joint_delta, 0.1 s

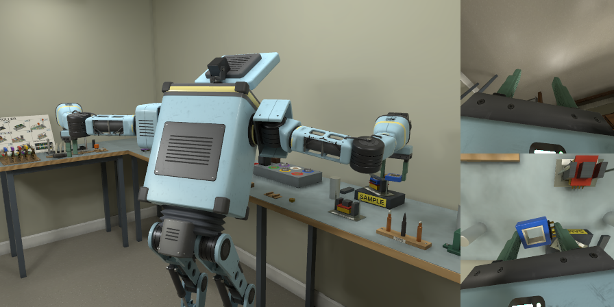R joints -36 69 77 100 82 -105 4, 272 -660 165, 0 0 -100, 26 97 -1, 66. L joints 116 116 -84 67 87 -96 65, 120 814 174, 0 0 -100, -91 -41 0, 64. Torso joints 415. Base. Camera -1225 -632 541, 90 39 -20, 40 -92 -1

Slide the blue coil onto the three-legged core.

R487473527584523480363490 B500500500
